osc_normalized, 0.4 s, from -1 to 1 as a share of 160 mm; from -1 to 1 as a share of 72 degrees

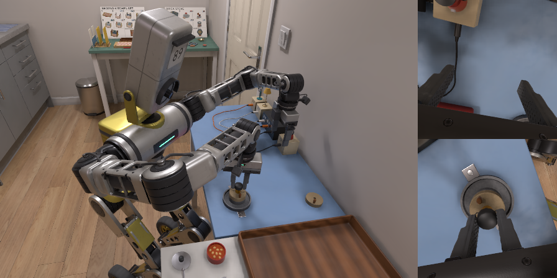R 355 60 77, 0 0 -100, -88 -47 0, 26. L 385 325 134, 0 0 -100, 69 -72 0, 90. Base. Camera 568 -480 663, -43 69 -58, 84 54 3

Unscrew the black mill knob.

[0.001, -0.001, 0.001, 0.002, -0.002, 0.666, 0.63, 0.000, 0.000, 0.000, 0.000, 0.000, 0.000, -0.64, 0.000, 0.000, 0.000]
